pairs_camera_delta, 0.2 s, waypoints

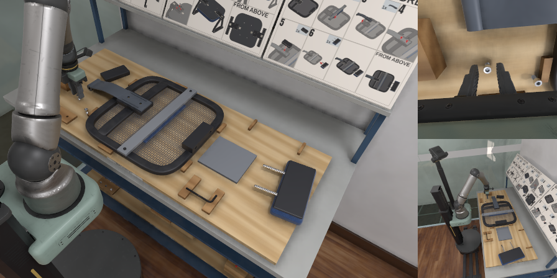R -509 -178 1249, -5 67 74, 81 46 -36, 28. Base. Camera 1628, 5 -67 -74

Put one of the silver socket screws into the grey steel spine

position x=-1 y=+3 z=+2 rotation rx=+0.0 ry=+0.1 rz=+0.1 grip=-24 | base forward=+0 left=+0 turn_left=+0.0
